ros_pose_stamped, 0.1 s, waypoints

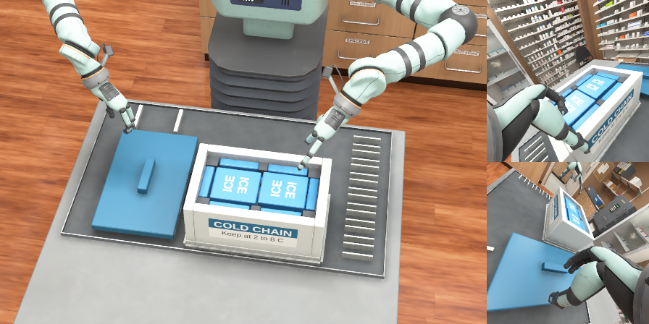R 503 -292 161, -1 0 -100, 58 82 -1, 48, tips 13 7 104, 18 68 105, 4 68 105. L 542 159 201, -5 -43 -90, -96 26 -7, 63, tips 10 4 105, 16 -29 61, 3 -114 98. Base. Camera 1768 199 1579, -64 -10 -76, -15 99 0
right_pose: {position: {x: 0.5025, y: -0.2922, z: 0.1614}, orientation: {x: -0.302, y: -0.953, z: 0.002, w: 0.003}}
right_gripper: {position: 0.0482}
right_thumb: {thumb_x: 0.0128, thumb_y: 0.0069, thumb_z: 0.1043}
right_index: {index_x: 0.0177, index_y: 0.0680, index_z: 0.1054}
right_middle: {middle_x: 0.0036, middle_y: 0.0675, middle_z: 0.1052}
left_pose: {position: {x: 0.5419, y: 0.1589, z: 0.2010}, orientation: {x: 0.586, y: -0.780, z: 0.160, w: 0.152}}
left_gripper: {position: 0.0633}
left_thumb: {thumb_x: 0.0096, thumb_y: 0.0045, thumb_z: 0.1047}
left_index: {index_x: 0.0164, index_y: -0.0292, index_z: 0.0608}
left_middle: {middle_x: 0.0033, middle_y: -0.1138, middle_z: 0.0981}
base: {forward: 0.0000, left: 0.0000, turn_left: 0.000}

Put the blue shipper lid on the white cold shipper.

right_pose: {position: {x: 0.5304, y: -0.2607, z: 0.1388}, orientation: {x: -0.165, y: -0.986, z: 0.003, w: 0.001}}
right_gripper: {position: 0.0396}
right_thumb: {thumb_x: 0.0128, thumb_y: 0.0135, thumb_z: 0.1045}
right_index: {index_x: 0.0177, index_y: 0.0651, index_z: 0.1054}
right_middle: {middle_x: 0.0036, middle_y: 0.0645, middle_z: 0.1052}
left_pose: {position: {x: 0.4995, y: 0.2493, z: 0.2132}, orientation: {x: 0.571, y: -0.813, z: 0.084, w: 0.084}}
left_thumb: {thumb_x: 0.0096, thumb_y: 0.0046, thumb_z: 0.1054}
left_index: {index_x: 0.0163, index_y: -0.0285, index_z: 0.0616}
left_middle: {middle_x: 0.0034, middle_y: -0.1143, middle_z: 0.0972}
base: {forward: -0.0001, left: 0.0001, turn_left: 0.000}
